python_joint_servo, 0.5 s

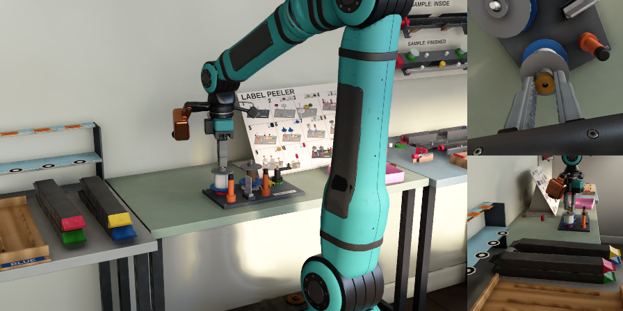R joints -25 -9 127 0 62 -65, 481 192 99, -1 0 -100, -100 1 1, 21. Camera -1042 405 568, 95 -15 -28, -16 -99 -1
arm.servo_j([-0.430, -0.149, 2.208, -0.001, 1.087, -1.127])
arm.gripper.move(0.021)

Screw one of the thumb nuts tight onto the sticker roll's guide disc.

arm.servo_j([-0.431, -0.148, 2.209, -0.004, 1.083, 0.091])
arm.gripper.move(0.013)
